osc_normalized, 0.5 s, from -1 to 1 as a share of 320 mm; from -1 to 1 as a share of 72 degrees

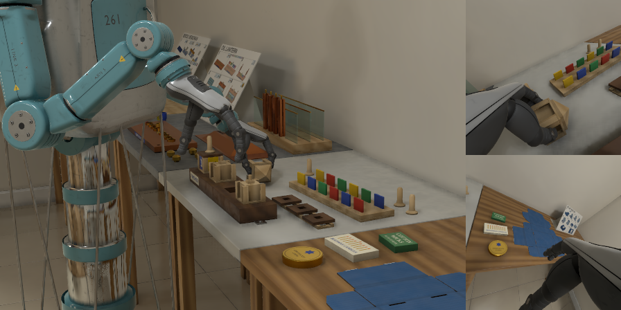R 428 -201 242, 0 0 -100, 100 0 0, 96, tips 15 -12 123, 21 106 124, 4 106 125. L 229 417 39, 25 -23 -94, -68 -73 -1, 34, tips 15 -22 124, 21 -71 125, 4 -70 125. Base. Camera 1069 -1372 553, -44 87 -23, 89 45 -3

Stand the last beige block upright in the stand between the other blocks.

[0.000, 0.000, 0.000, 0.000, 0.000, 0.000, -1.00, 0.000, 0.000, 0.000, 0.000, 0.000, 0.000, 0.000, 0.000, 0.000, 0.017, -0.139, 0.247, 0.241, 0.167, -0.286, 0.61, 0.000, 0.000, 0.000, 0.000, 0.000, 0.000, 0.000, 0.003, -0.001, 0.000, 0.000, 0.000]
